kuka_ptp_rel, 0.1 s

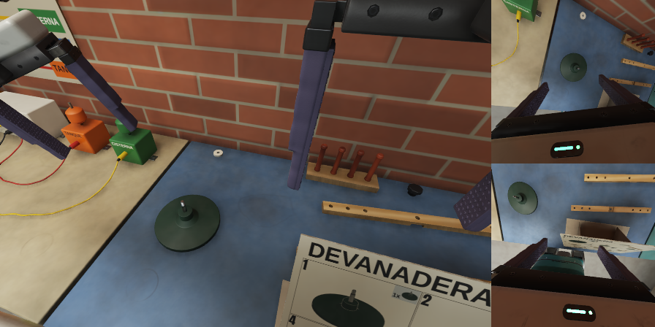R joints 135 22 -88 102 -45 98 -95, 301 -46 371, 0 0 -100, 0 -100 0, 128. L joints 21 103 6 115 -60 89 -125, 362 363 296, 23 -26 -94, 41 -85 33, 128. Torso joints 380. Base. Head 18 43. Camera 149 25 515, 70 22 -68, 30 -95 0

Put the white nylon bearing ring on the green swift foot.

R: PTP_REL {A1 -0.12, A2 0.07, A3 -0.09, A4 0.27, A5 -0.12, A6 -0.22, A7 0.07}
L: PTP_REL {A1 3.66, A2 -3.77, A3 -4.54, A4 -1.37, A5 -2.88, A6 0.28, A7 0.69}
SET_torso({t1 1.7})
